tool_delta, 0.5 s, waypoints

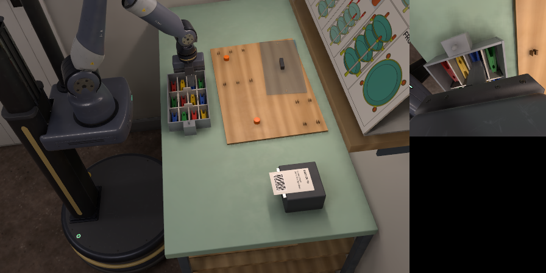R -134 1053 1120, 0 100 -1, 100 0 7, 0. Base. Camera 1922, -6 77 63, 100 8 0

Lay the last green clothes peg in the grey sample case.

R491499469500500500501 B500500500
